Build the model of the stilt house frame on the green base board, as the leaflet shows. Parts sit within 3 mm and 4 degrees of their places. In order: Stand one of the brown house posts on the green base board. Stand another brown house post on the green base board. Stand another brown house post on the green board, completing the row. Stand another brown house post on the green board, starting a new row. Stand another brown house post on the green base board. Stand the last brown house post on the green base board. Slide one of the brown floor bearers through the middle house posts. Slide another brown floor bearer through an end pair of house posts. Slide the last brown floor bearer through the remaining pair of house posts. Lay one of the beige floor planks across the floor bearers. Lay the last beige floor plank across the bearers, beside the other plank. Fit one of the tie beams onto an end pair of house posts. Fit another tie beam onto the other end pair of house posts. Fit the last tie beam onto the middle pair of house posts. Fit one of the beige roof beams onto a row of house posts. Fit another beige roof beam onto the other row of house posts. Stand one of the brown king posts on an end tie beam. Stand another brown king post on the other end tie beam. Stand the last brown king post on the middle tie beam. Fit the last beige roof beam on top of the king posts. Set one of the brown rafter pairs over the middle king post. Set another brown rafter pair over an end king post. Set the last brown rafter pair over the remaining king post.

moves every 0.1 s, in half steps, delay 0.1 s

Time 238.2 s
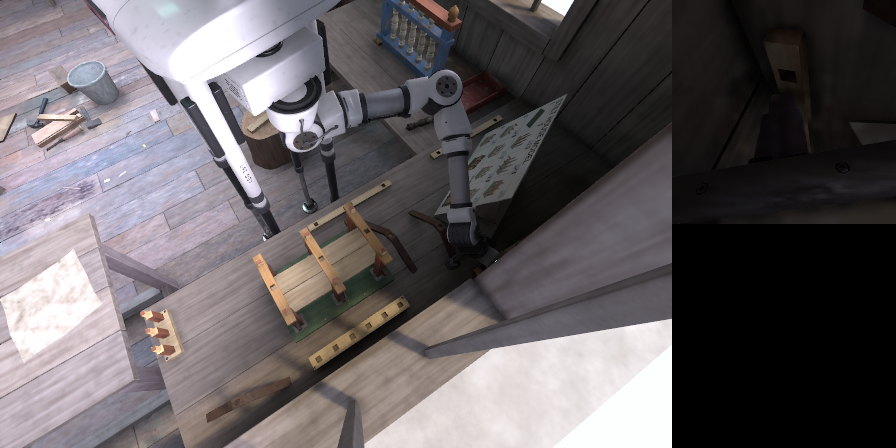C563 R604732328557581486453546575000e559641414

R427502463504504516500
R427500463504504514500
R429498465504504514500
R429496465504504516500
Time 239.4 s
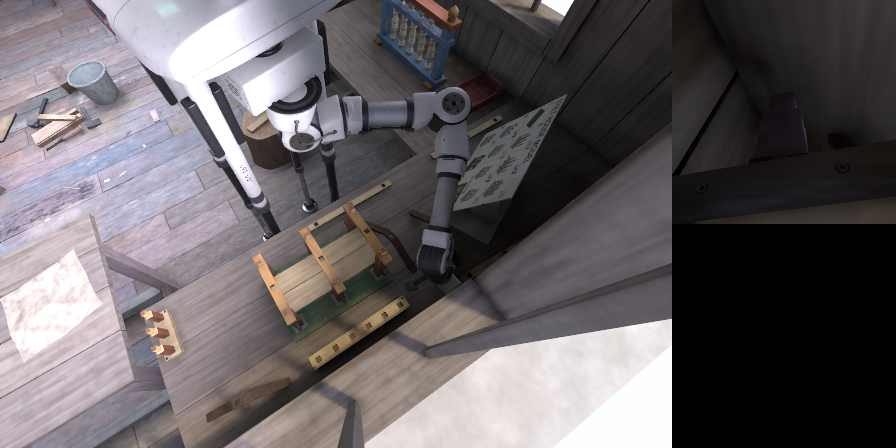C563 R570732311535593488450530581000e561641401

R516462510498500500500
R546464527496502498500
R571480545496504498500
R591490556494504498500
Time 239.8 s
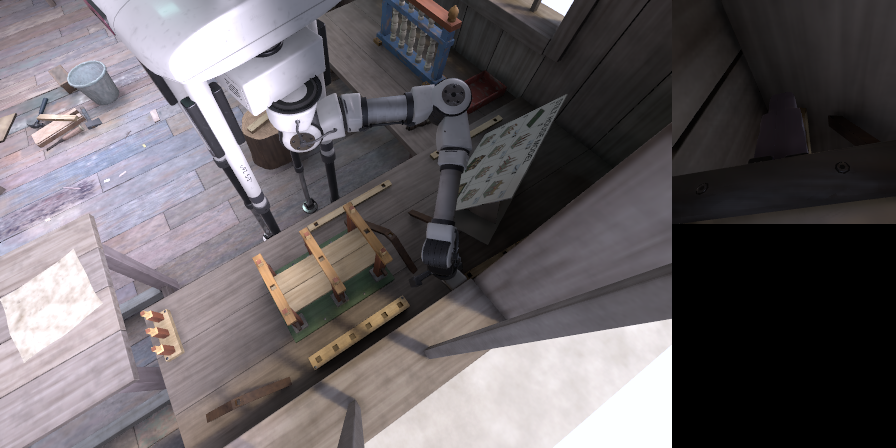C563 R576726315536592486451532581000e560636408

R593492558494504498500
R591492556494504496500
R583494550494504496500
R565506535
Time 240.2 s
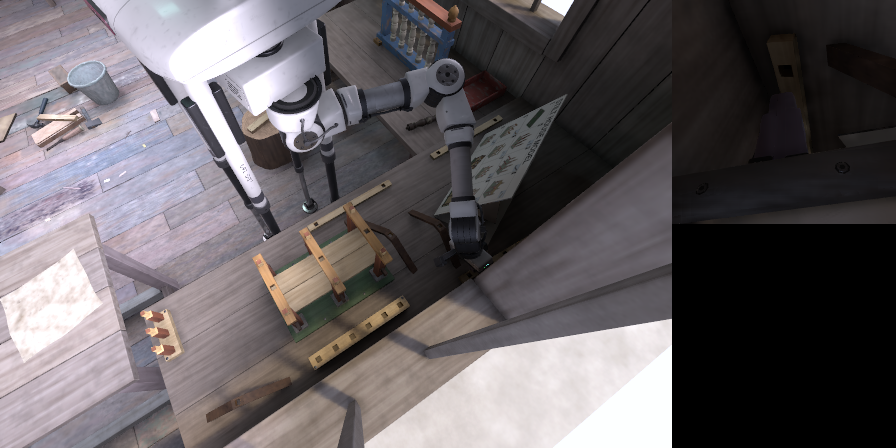C563 R595724327538591481454536581000e557635420

R544514519498502498500
R522514504498502498500
hold
hold
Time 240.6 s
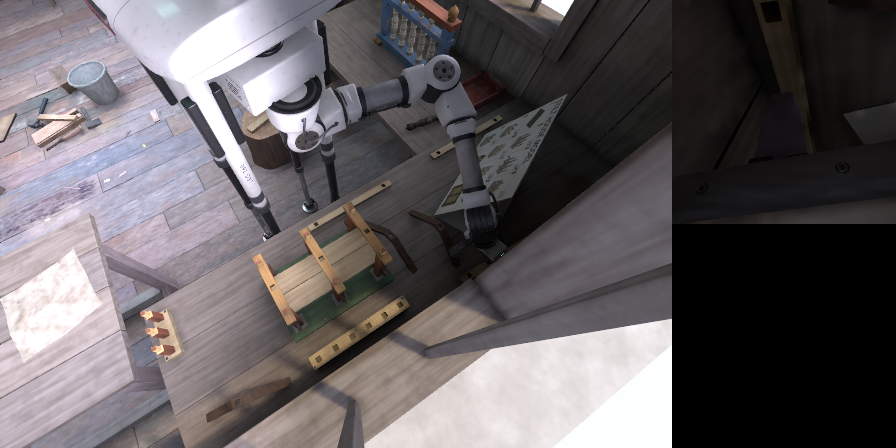C563 R604726330539590479456539581000e557636422

hold
R502514494
R506526488
R506526488
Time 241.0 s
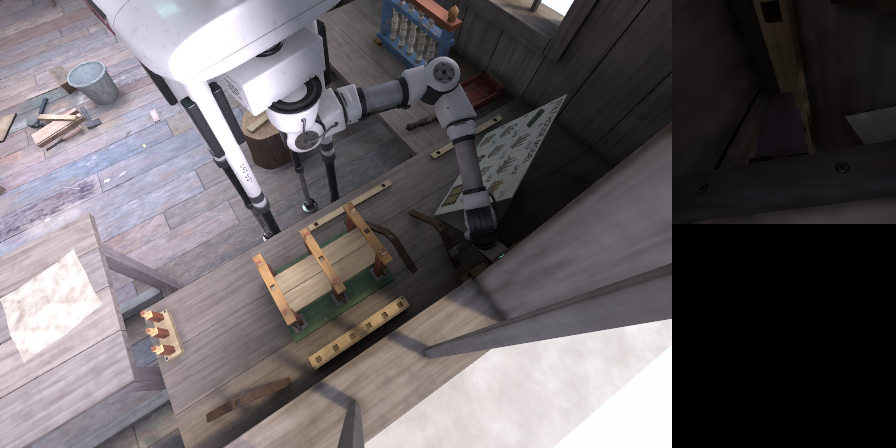C563 R604729329539590479456538581000e558638420

R504518494
R500514500
R500512500
hold
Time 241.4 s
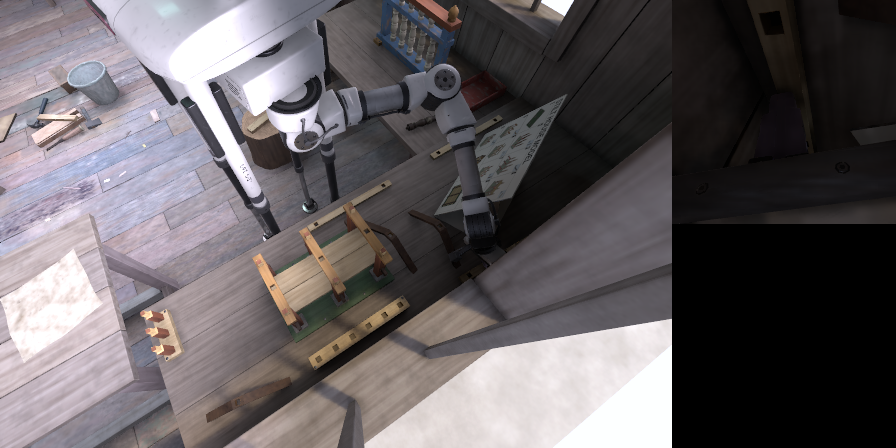C563 R605732328539589479456539581000e558640419

hold
R484506494
R468506487
R456506483
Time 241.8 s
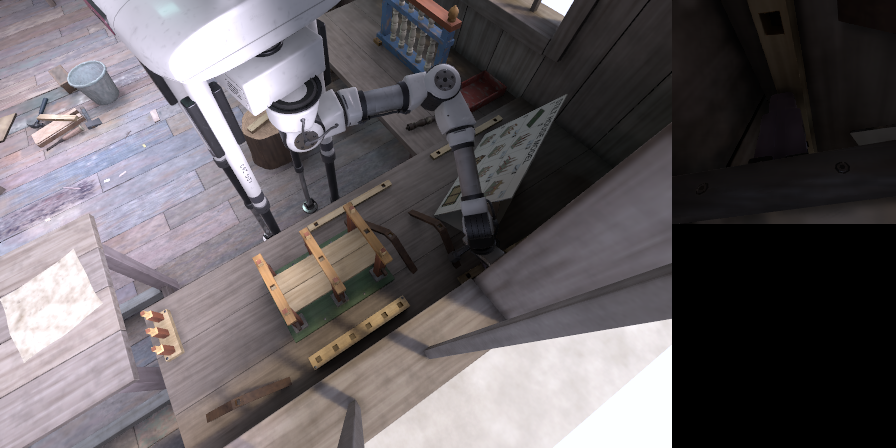C563 R600732327539589479456539581000e558640419

R456506483
R454508483
R454508483e504510492
R454508483e502512490
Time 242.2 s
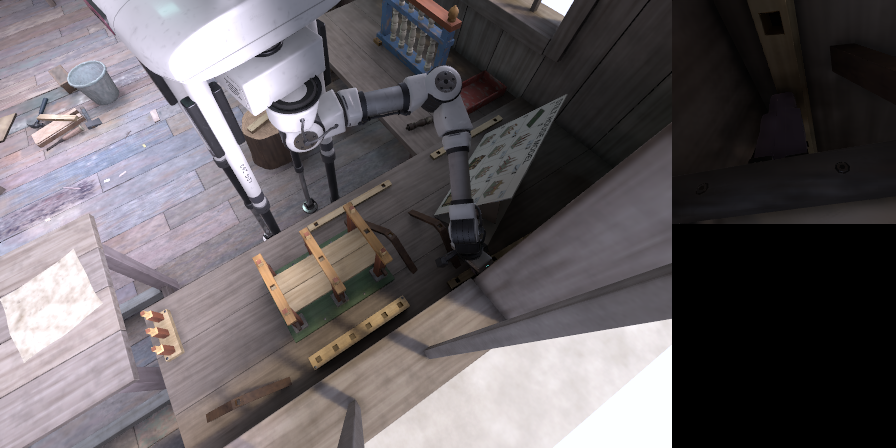C563 R593732324539589479456539581000e558641417

R452508481e502510492
R452508481e504508486
R452508479
R454508481
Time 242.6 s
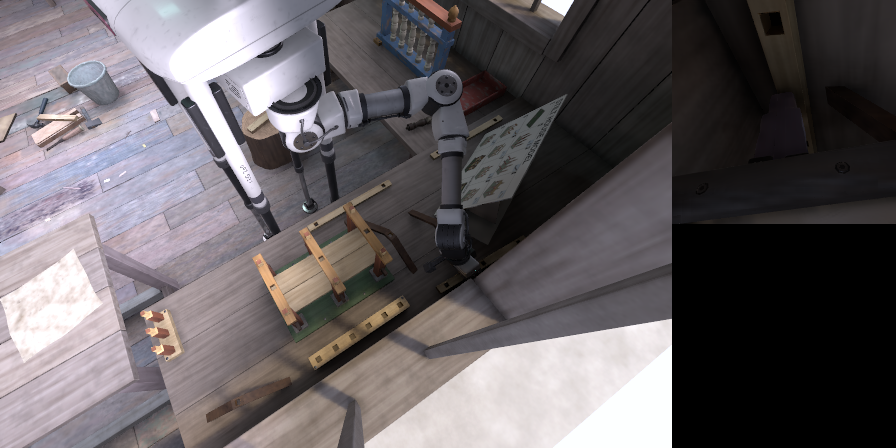C563 R584732320539589479456539581000e559642415

R460506483
R474506490
hold
hold
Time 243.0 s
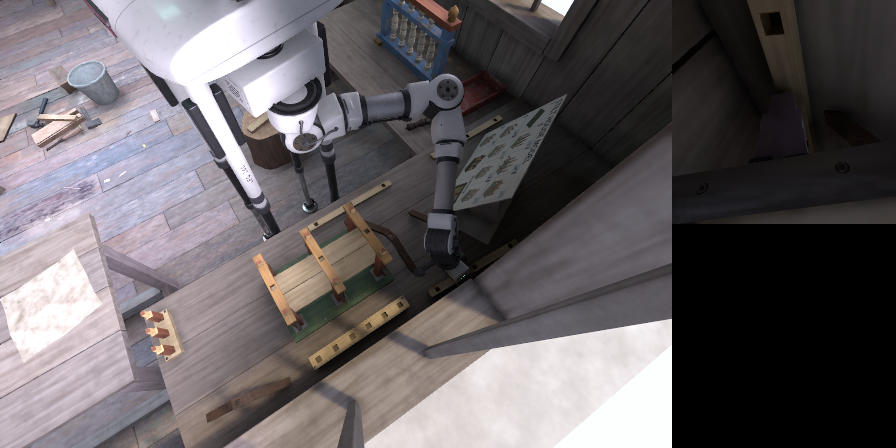C563 R578732318539590479456539581000e559642413

R496506500
R496504500
R498488500
R504470504502500502533
R526458522512498502500
R547458541520498502500
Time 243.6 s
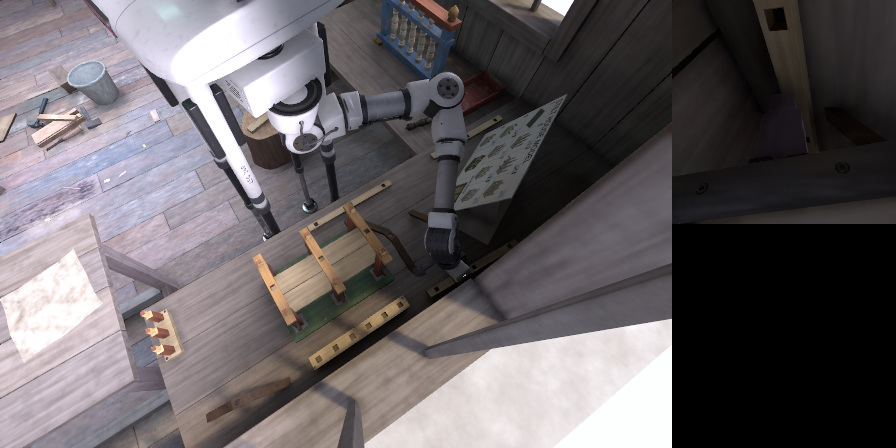C563 R579728318538590480455537581000e559638413

R563464547524498502500
R563474547526498502500
R549490537520498502500
R532506523514498502500
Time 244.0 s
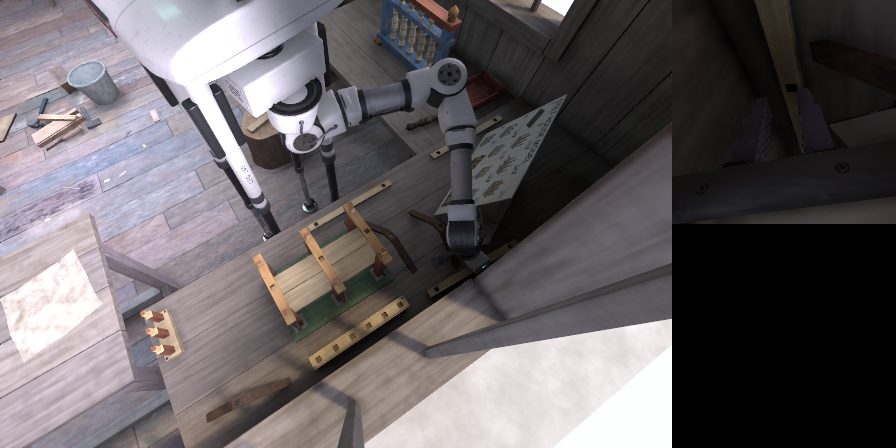C563 R591722328537593496454522586033e559630412

R516508510
R506504502
hold
hold
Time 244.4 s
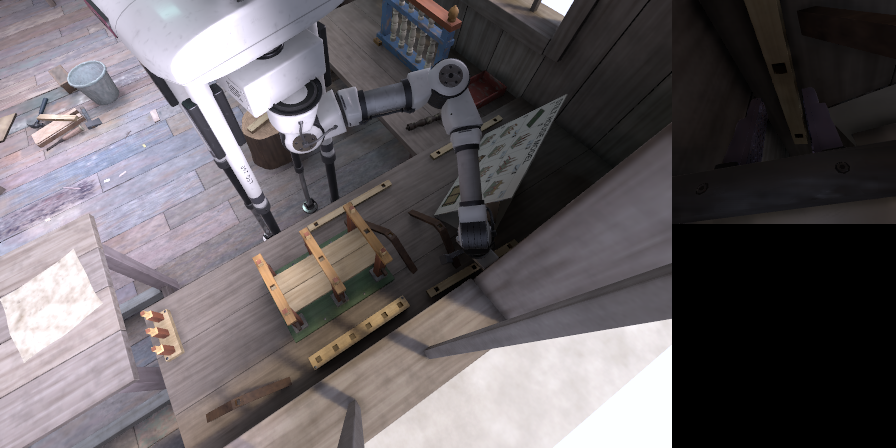C563 R594723330536593500453518586033e559631411

R498518496
R500536494
R500548492
R502548492
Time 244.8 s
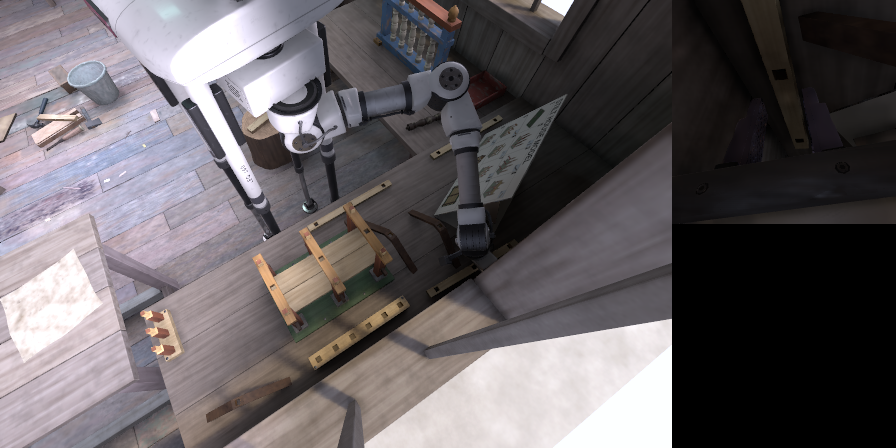C563 R594728329536593500453518586033e560634409

R502540496
R502530496
R502516498
hold
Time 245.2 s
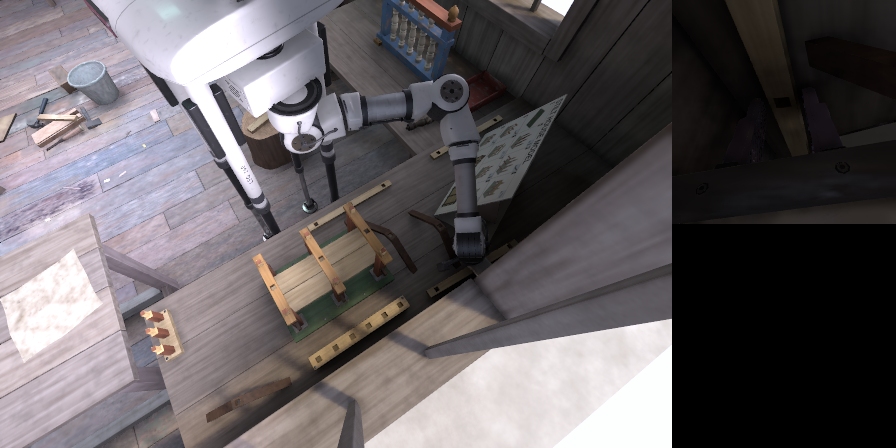C563 R595735328536593500453518586033e560638407

R500502500500500500467
hold
hold
hold
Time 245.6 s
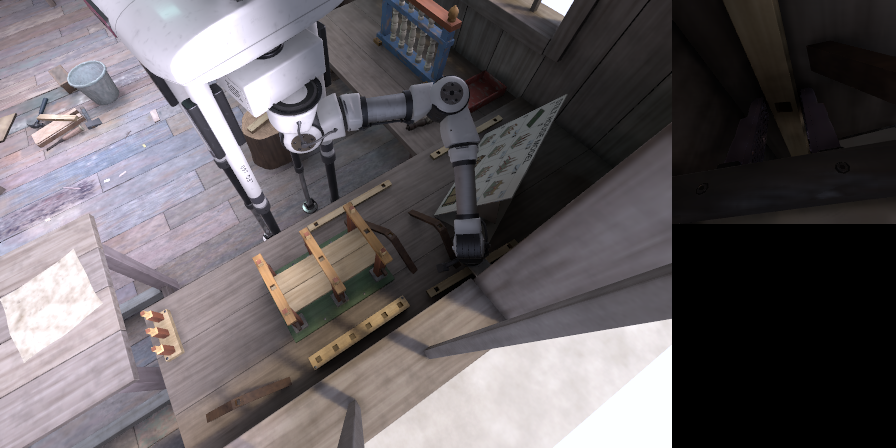C563 R595735328537593500453518587024e560638407

hold
hold
R498482504
R496456508
R492424512
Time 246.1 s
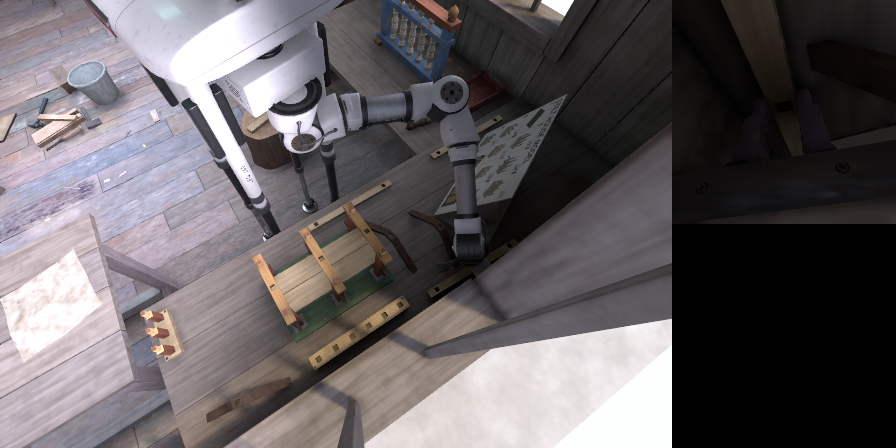C563 R594733328536593500453518586023e560636408

R484404512
R470400507e485438528
R454404501e486444516
R434416493504498502500
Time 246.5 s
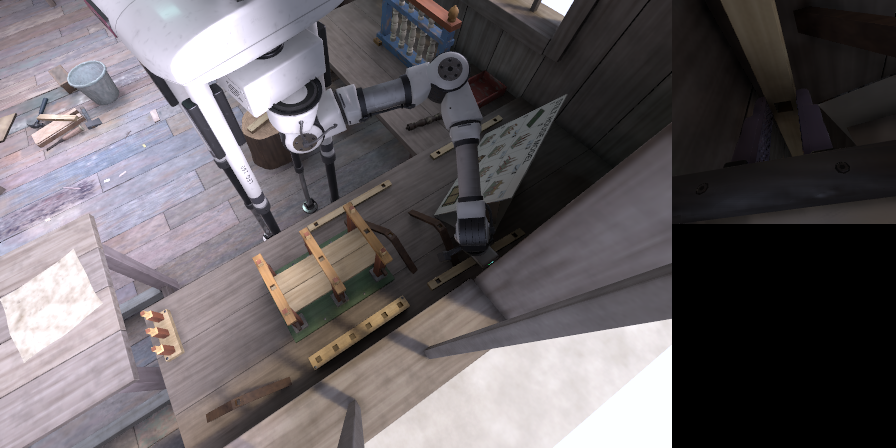C563 R590714330537593500453519586023e557623414

R420428486
R408442478504498502500
R404450476504498502500e498482476
R400454474506500504500e507504472
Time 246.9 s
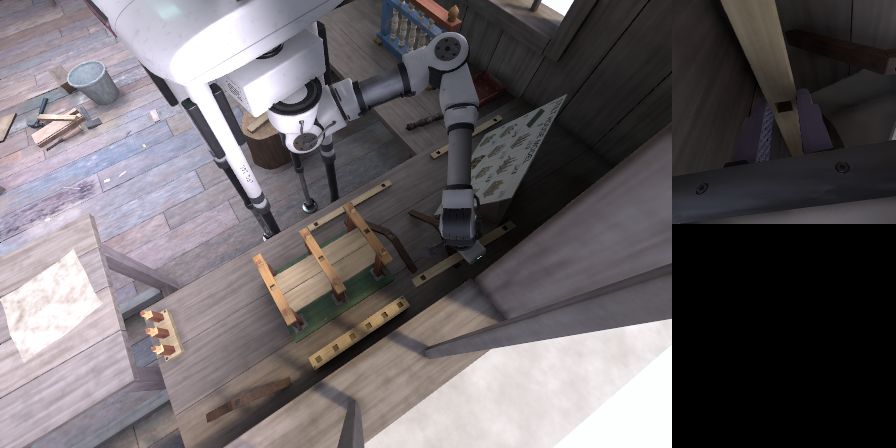C563 R570698327535593503452516586023e556615411

R402454474506500504500e505498462
R404452474504498502500e501484454
R402452474504498502500e497474448
R402454474504498502500e501492444
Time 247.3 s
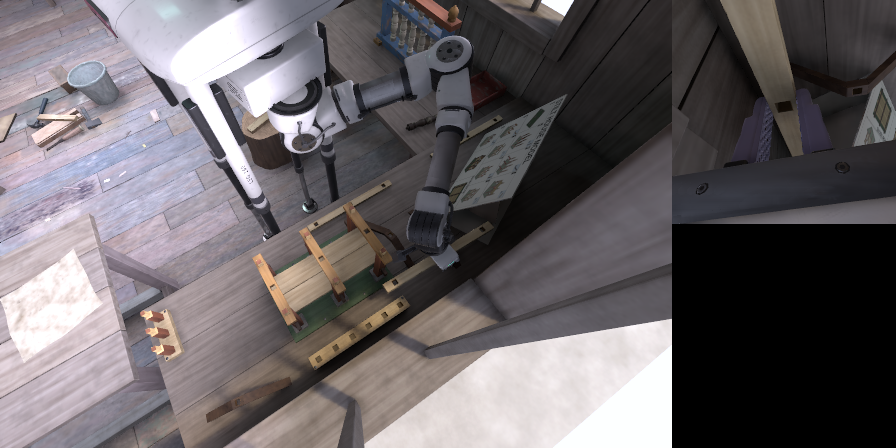C563 R553689322534594506451512586023e556612402

R403454472504498504500e505508438
R403454472504498504500e501500434
R404452474504498502500e491480430
R402452476504500502500
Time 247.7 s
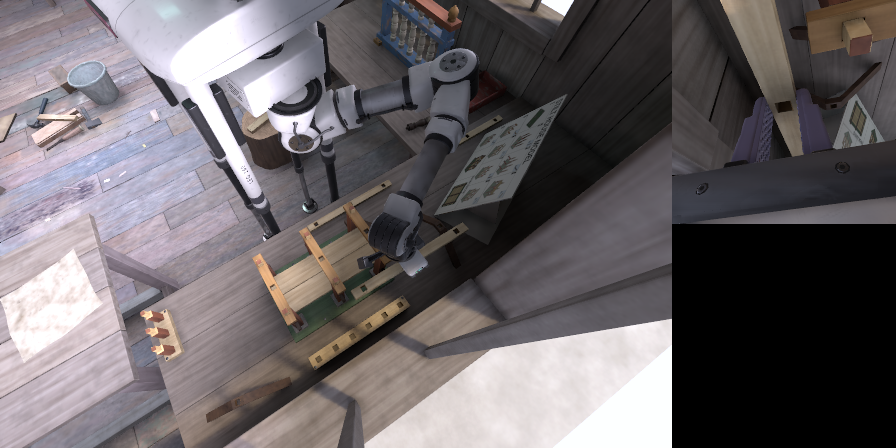C563 R532680317531595509450508586023e556611389

R402452474504500502500
R404452474504498502500
R402454474504498502500
R400458474504498502500
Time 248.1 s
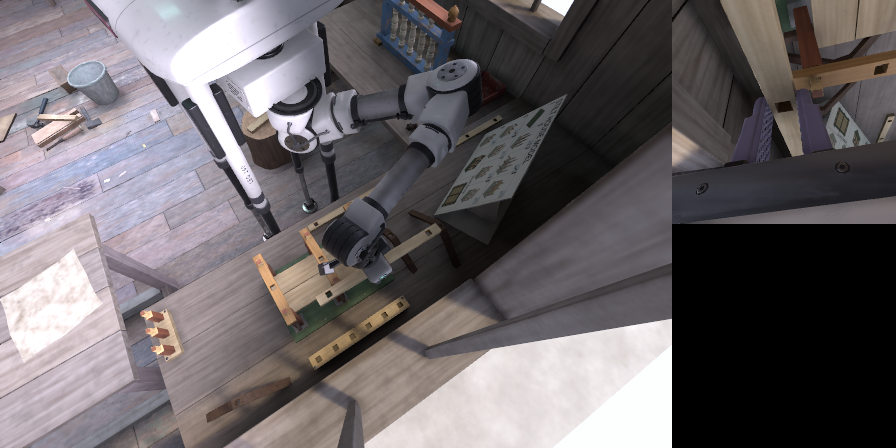C563 R509669312529595513449504586023e550604372

R400472474504498504500
R416510476
R436548483502500502500
R464560489
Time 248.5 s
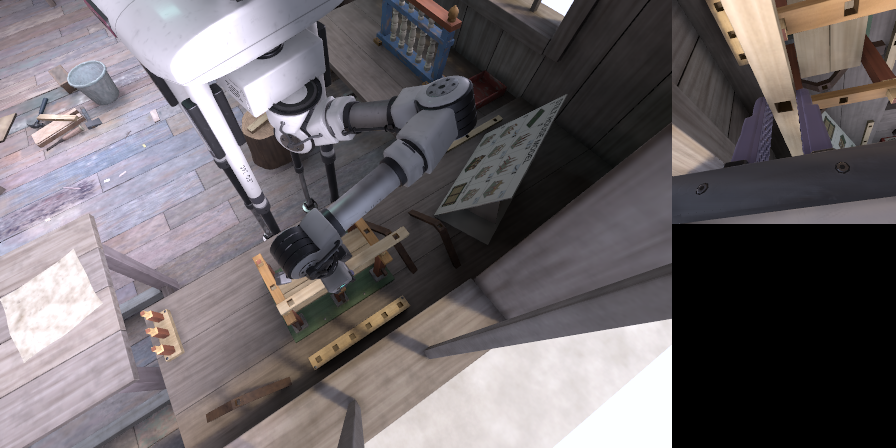C563 R493668308527595516448501585023e543603357

R484550496500500502500
R496528500
hold
hold
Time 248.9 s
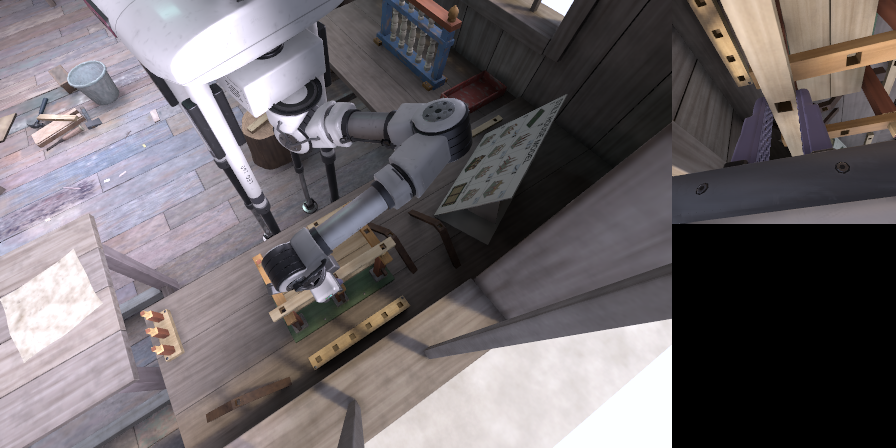C563 R489677307526595516448500585023e543606353

hold
R502500500498500498500
R502500500494500496500
R502500500492502496500
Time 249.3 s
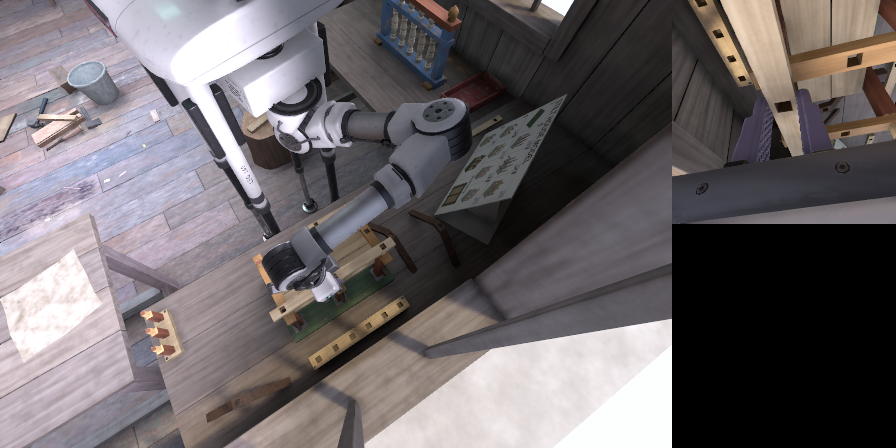C563 R489677307528595514448502585023e543606354

R500500498492502496500
hold
hold
hold
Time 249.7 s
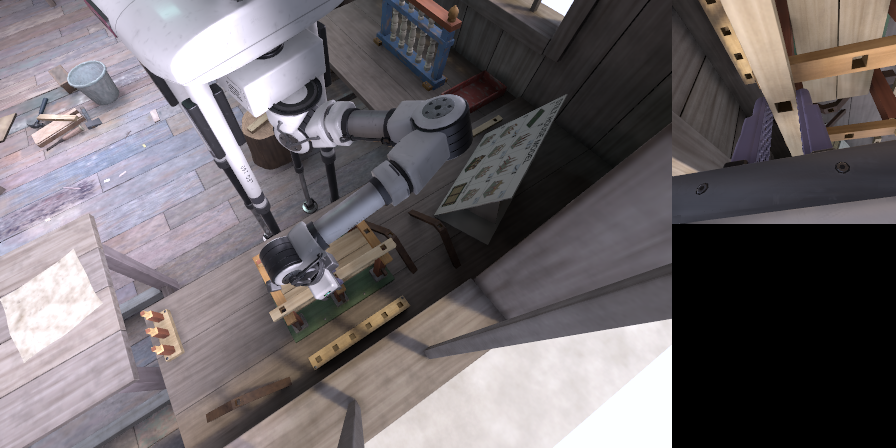C563 R489677307529595511449506586023e542605354

R500500502
R500504502
R500508500
R500510500
R500510500
R500510500
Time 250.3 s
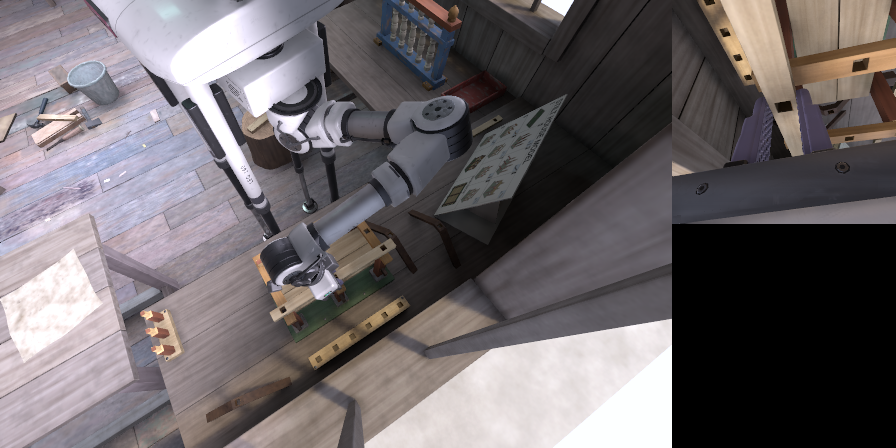C563 R489678307529595511449506586023e543606354

R500510500
R500510500
R500510500
R500510500
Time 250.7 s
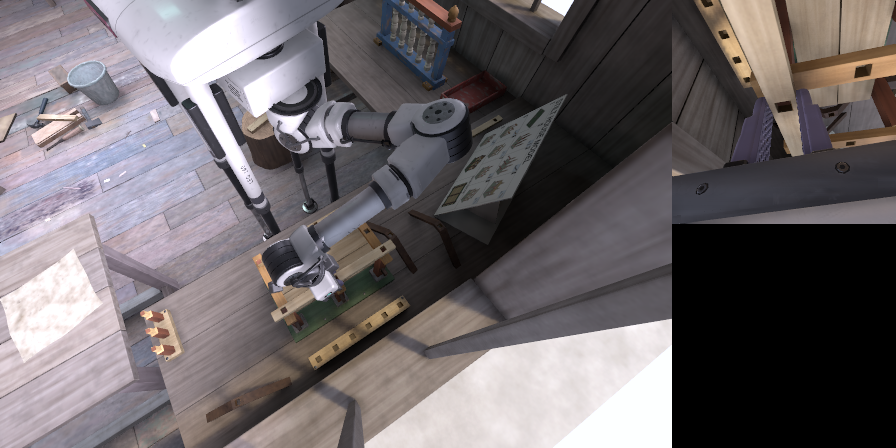C563 R489681307529595511449506586023e543607353

R500510500
R500510500
hold
R498502500
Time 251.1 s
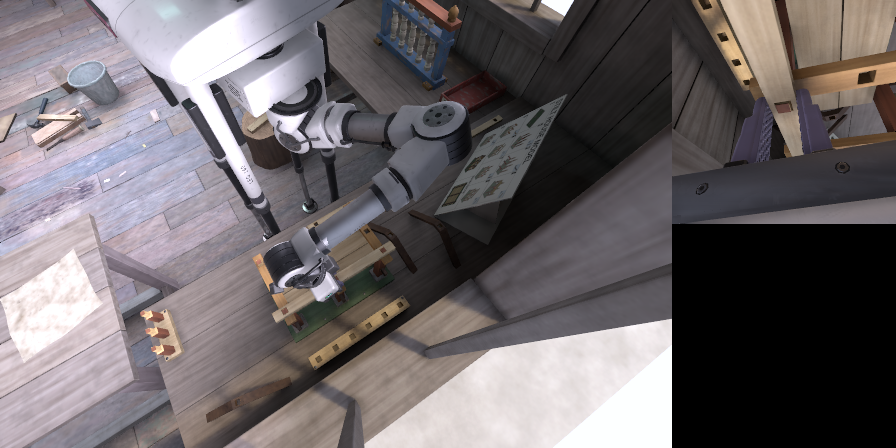C563 R489683307529595511449506586023e543607353

hold
R500500500
hold
hold
R500500500500500500515
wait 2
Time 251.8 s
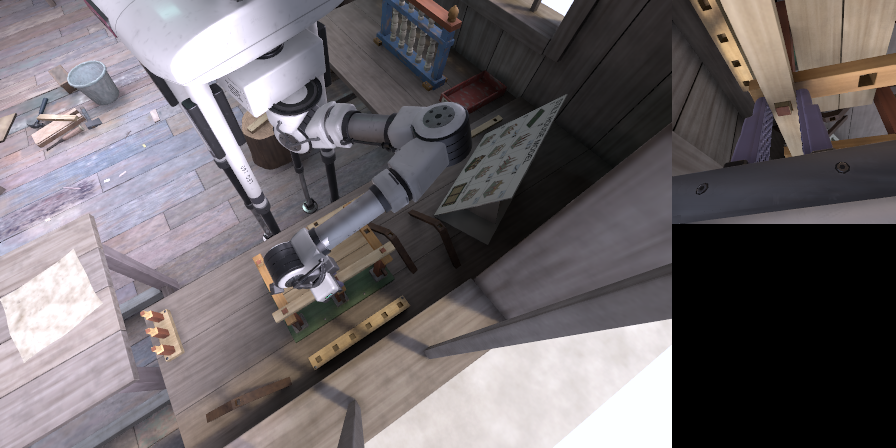C563 R489683307529595511449506586023e543608352

hold
hold
hold
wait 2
R500476500
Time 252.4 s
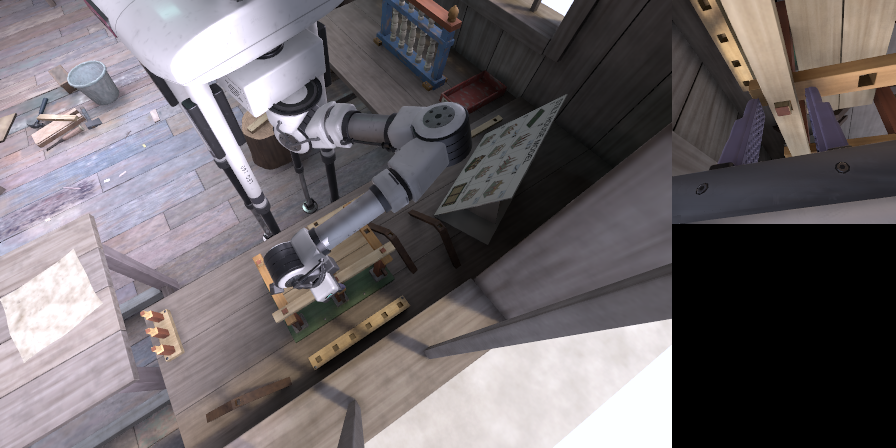C563 R489683307529595511449506586038e543608352

R504452504500498500506
R520446526498484502500e521498542
R541460553498470502500e543518569
R559488575496458504500e550522597
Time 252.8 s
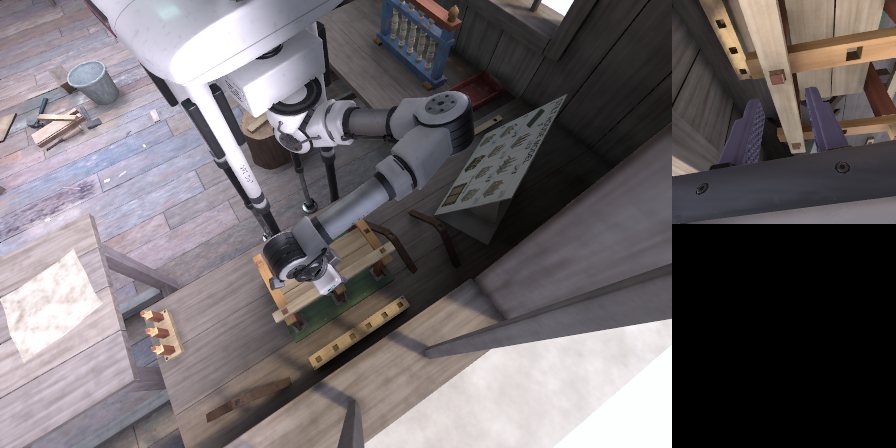C563 R493673312527595513440507580044e547607361

R564510587496452504500e546514617
R566522591496448504500e538514629
R566524589496448504500e527518635
R568524589496448504500e515520640
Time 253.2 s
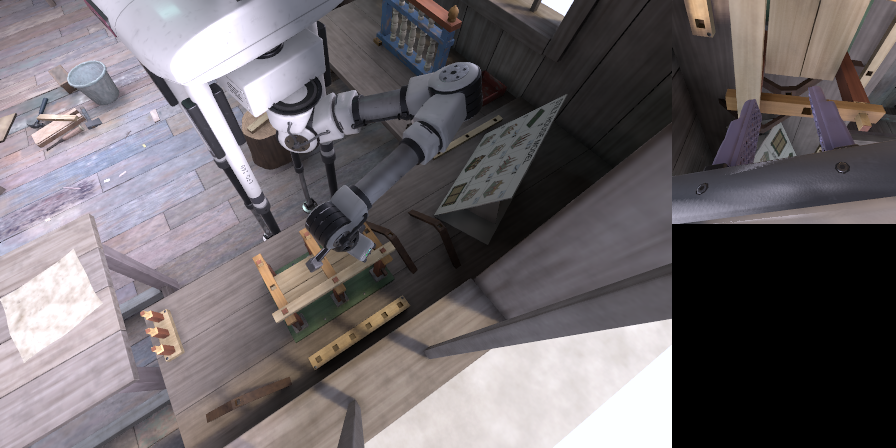C563 R507677330518597518415506553044e555610387

R566522589496448504500e503520646
R566522589496448502500e491522646
R566522589496450502500e473510646
R566524587496450502500e459504641
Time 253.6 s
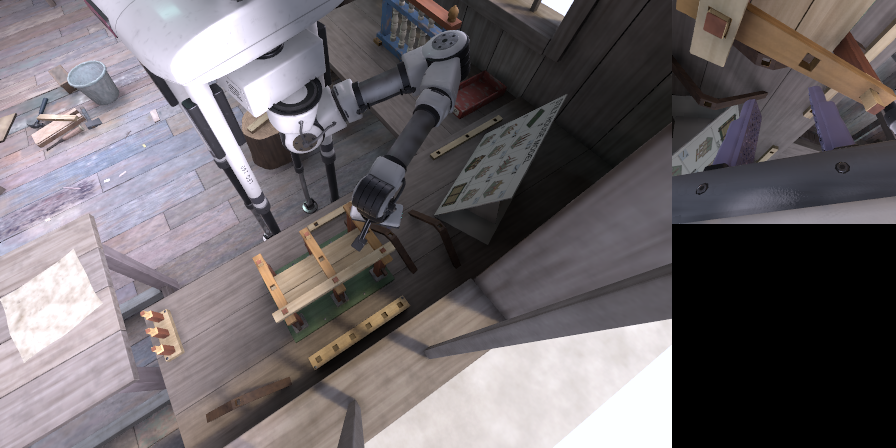C563 R524682350508598519401505514044e554614418

R566522587496448502500
R566522587496448502500
R566522585496450500500
R566522585494450500500
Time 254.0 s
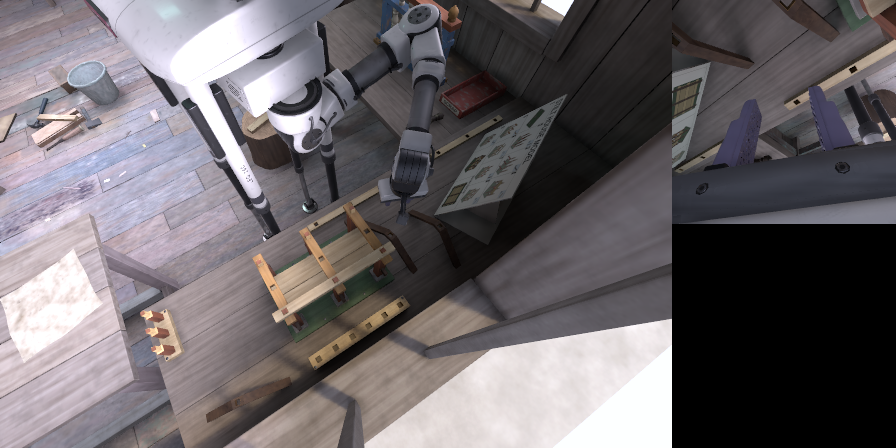C563 R536686366500598518402503481044e542617445

R566522585494450498500
R568522585496450498500
R568522583496450498500
R568522583496448496500e443526555
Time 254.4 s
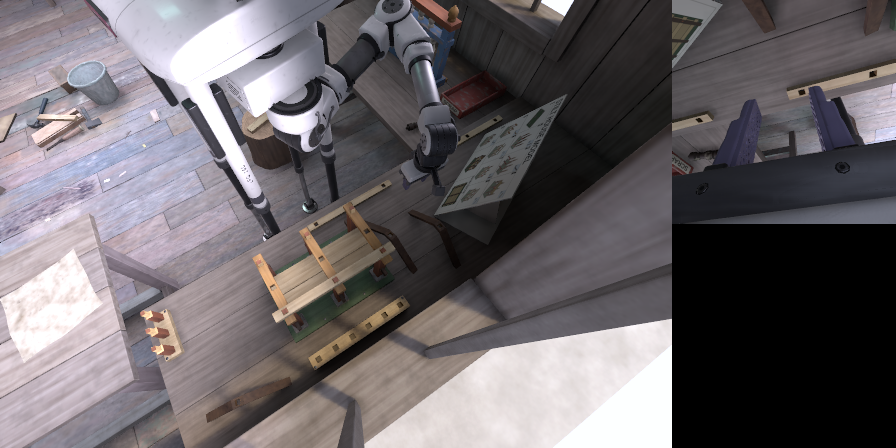C563 R553691386494599512418502443044e528622462

R568522583496448496500e447524547
R570522583496450496500e453522539
R570520583496450496500
R570520583496450496500
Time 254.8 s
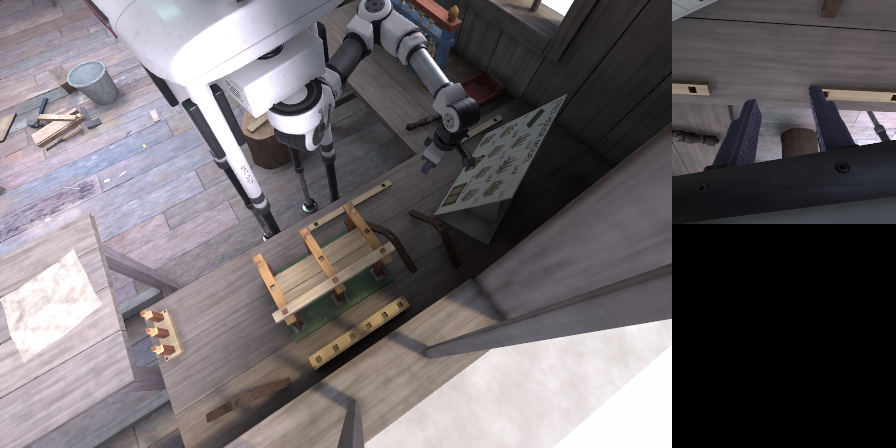C563 R566695401493600507440501420044e518626470

R570522583496450494500
R570522583498450494500
R570522583498450494500
R572522583498450494500
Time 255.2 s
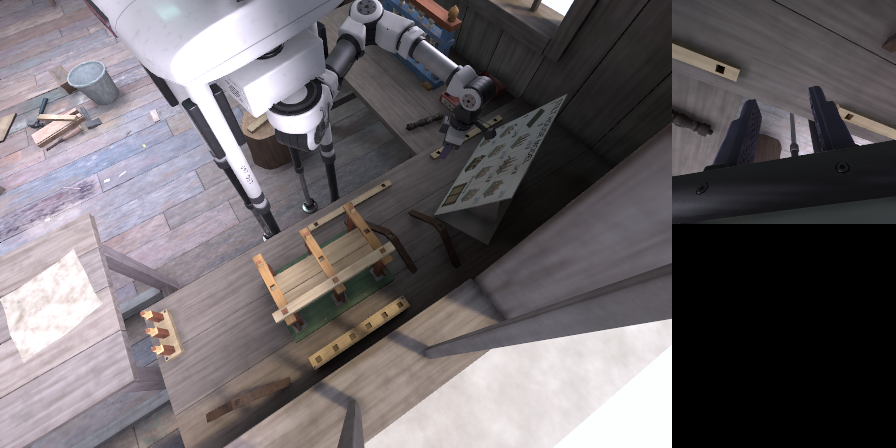C563 R581700419494600502473500404044e514630473

R572522585500448494500
R572522585500448494500
R572520583500450492500
R572520583500450492500
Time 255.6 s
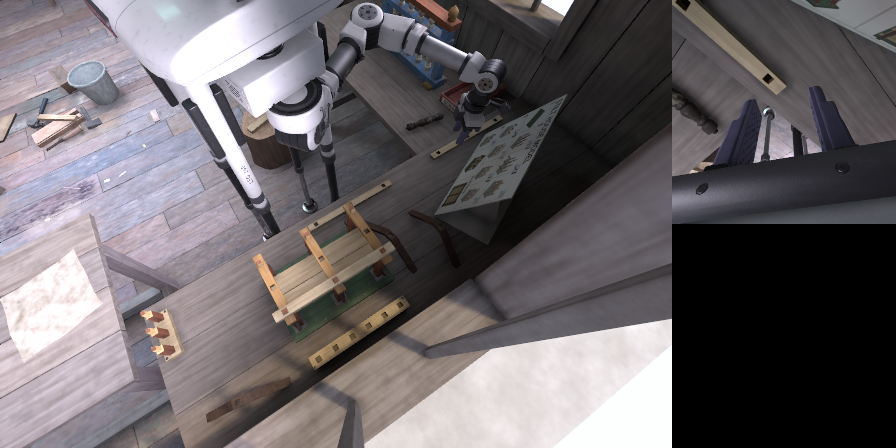C563 R596704437497600498510499400044e515634473

R572520583500450492500
R572524581500452494500
R567526575500454494500
R551528555500466494500
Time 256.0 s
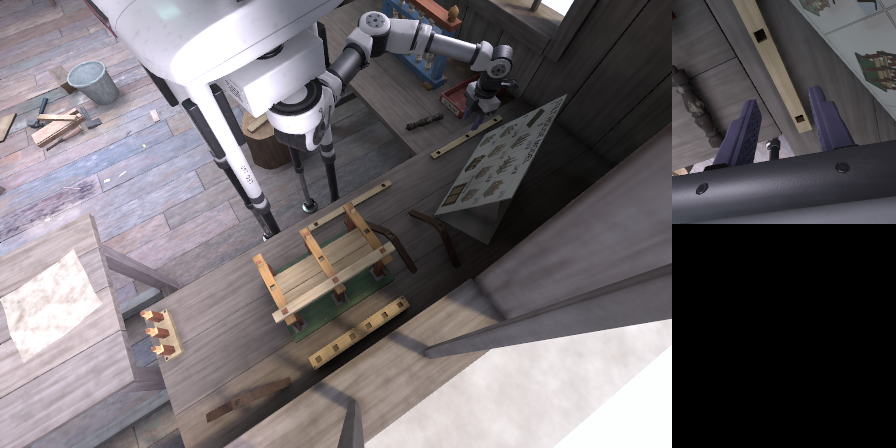C563 R610710455501600497544497410044e521638470

R531526535500478496500
R516516516502490498500
R508506504
hold
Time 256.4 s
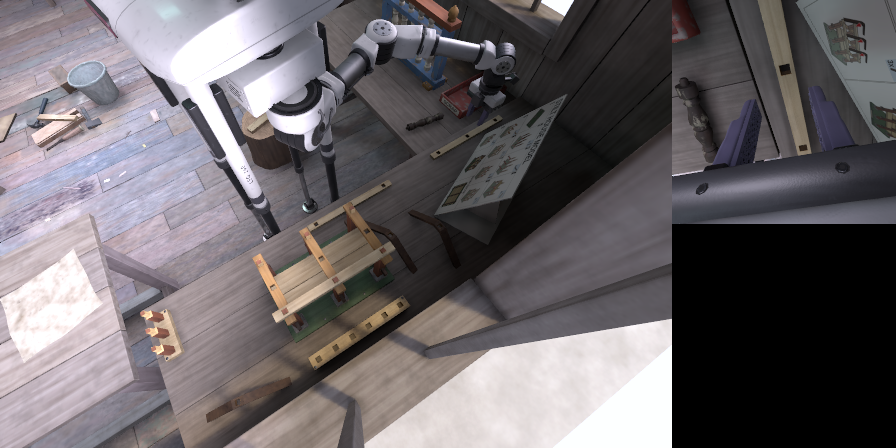C563 R614714460502600497553497415044e524641468

hold
R500520498
R502544496
R500564496
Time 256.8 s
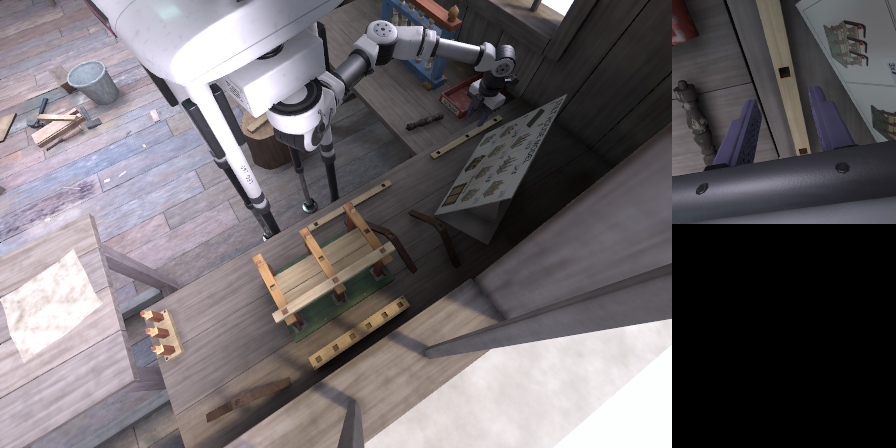C563 R614718459502600498552497415044e525643467

R500570500
R500572500e506546492
R500566500
R500554500
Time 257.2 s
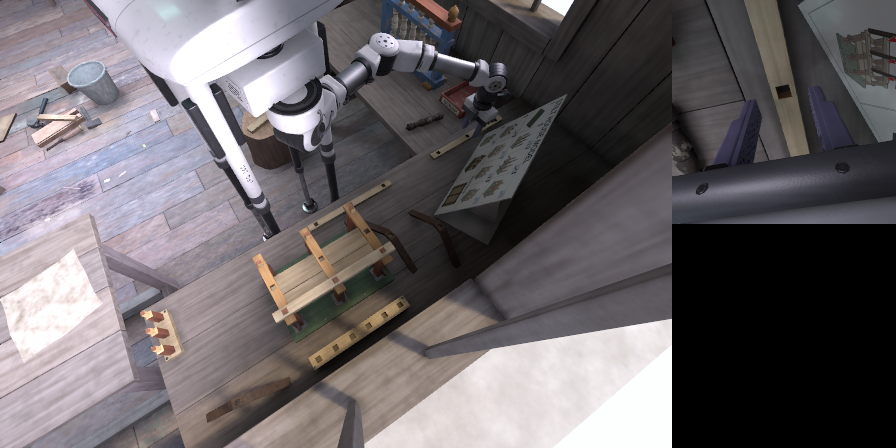C563 R614732459502600497553497415044e526652466

R500538500
R500520500
hold
hold
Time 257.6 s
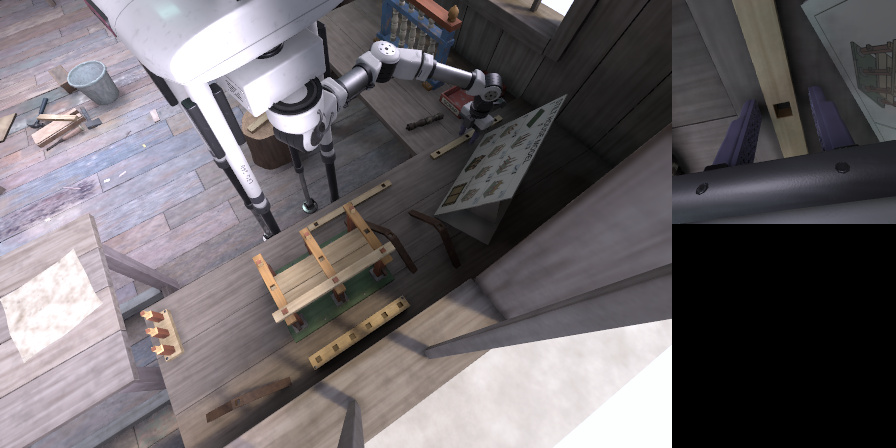C563 R614738459502600498553497415044e526654465

R500498500500500500460
R500500500500500500460
R500500500500500500460
R500500500500500500460
R500500500500500500473
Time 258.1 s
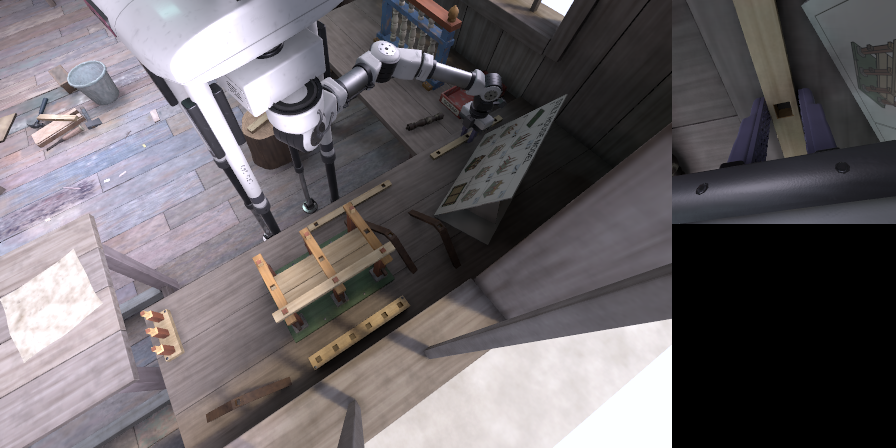C563 R614738459502600498553497415023e526654465

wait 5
R500482500
R500464500
R500444500
R498440500
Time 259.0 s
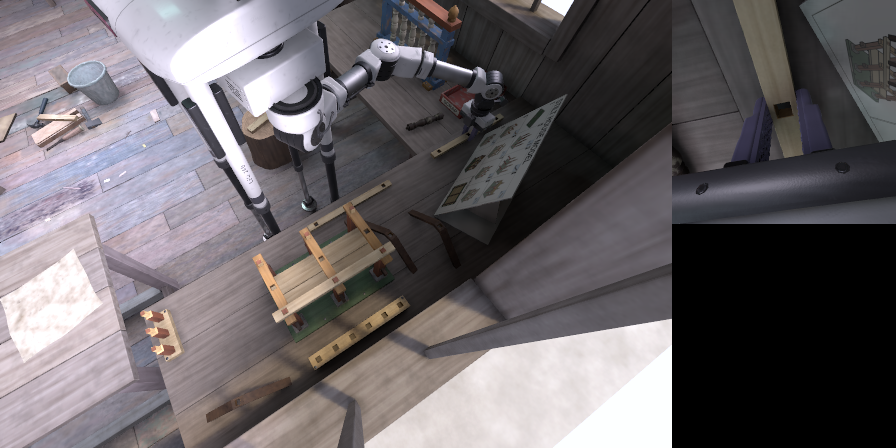C563 R614733459502600498553497415023e526651466

R500446500
R502460500
R502478500
R500492500
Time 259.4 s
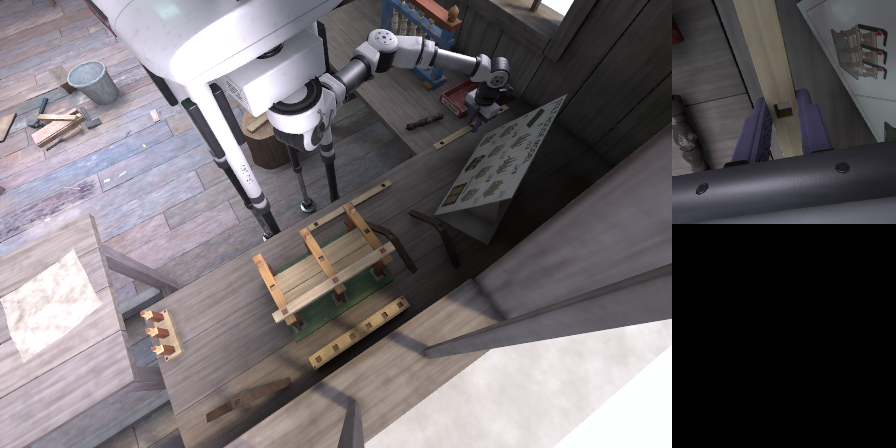C563 R615723459502600498553497415023e525646467

hold
hold
B497498500
B489492500
B477484500
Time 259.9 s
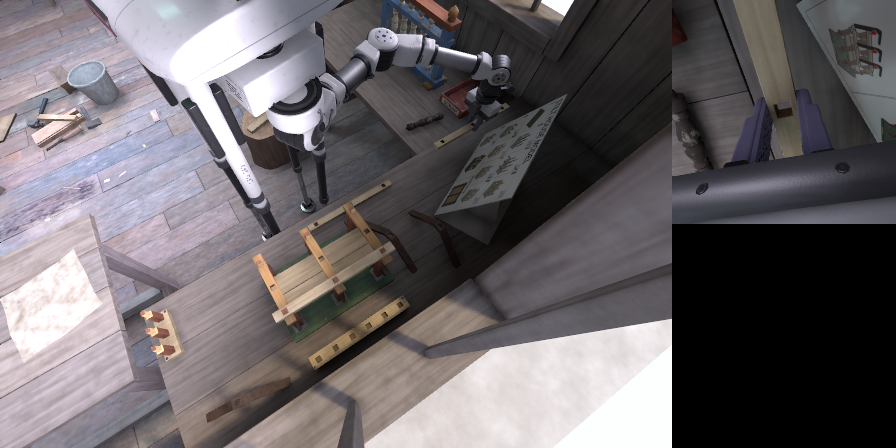C563 R614723459502600498552497415023e523646468

B465475500
B456469500
B450465500
B448463500
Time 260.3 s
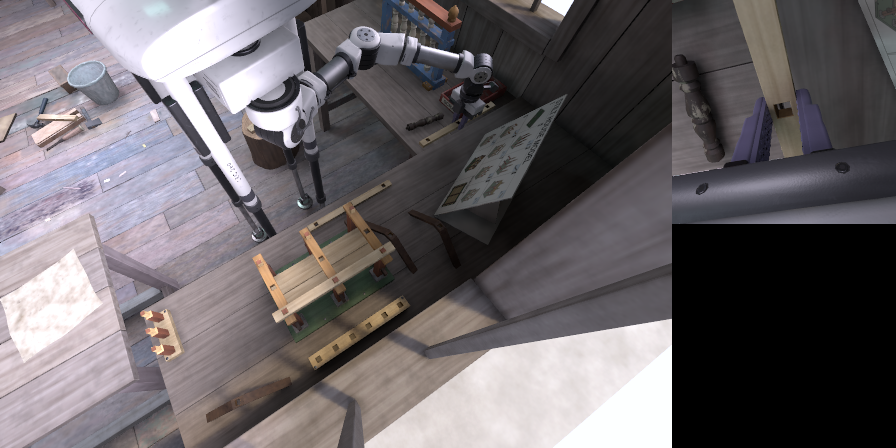C563 R596722463502600498552497415023e503646472

B450464499
B455468499
B464474500
B474482500
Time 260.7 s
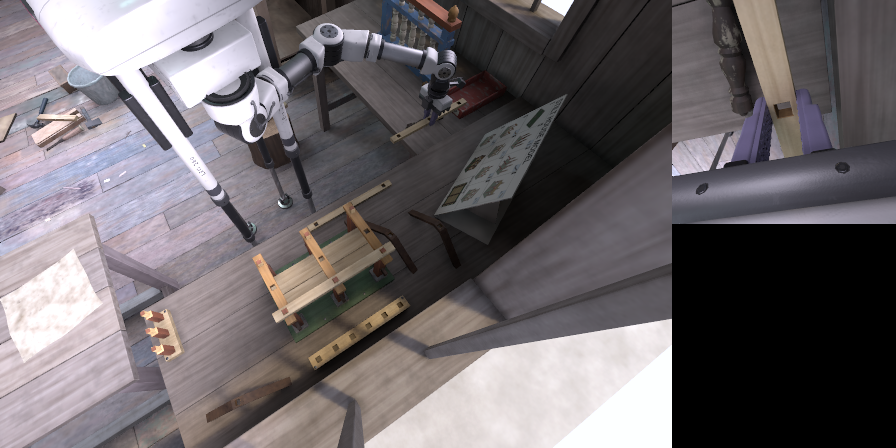C563 R572722469502600498552497415023e480646477

B487491500
hold
hold
hold
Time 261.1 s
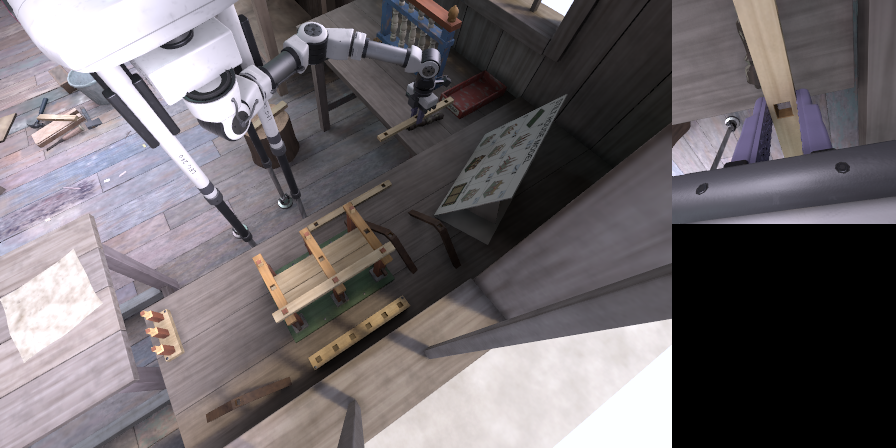C563 R566722470502600498552497415023e476646478

hold
hold
hold
R500496500
